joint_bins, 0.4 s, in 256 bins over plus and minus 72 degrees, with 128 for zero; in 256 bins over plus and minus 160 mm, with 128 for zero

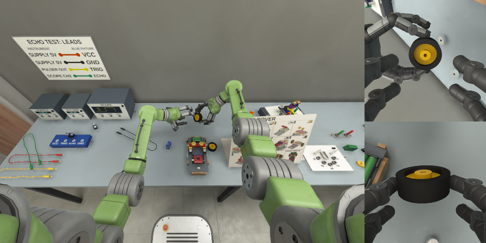R joints 6 52 11 22 71 -111 5, 672 -113 931, -3 58 -81, 92 33 20, 50, tips 18 -34 146, 18 32 148, -18 44 147, -18 -45 147. L joints -6 -2 50 54 72 -83 -50, 630 -33 984, 39 -74 -55, -4 58 -81, 58, tips 19 37 147, 18 -37 146, -18 -37 146, -18 37 147. Torso joints 761. Base. Head 0 52. Camera 111 -1 1601, 62 0 -79, 0 -100 0

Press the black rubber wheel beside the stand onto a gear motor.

125 111 144 139 130 119 127 71 128 128 128 128 128 128 128 128 128 128 128 128 129 134 132 122 123 116 139 120 128 128 128 128 128 128 128 128 128 128 128 128 128 128 128 128 128 128
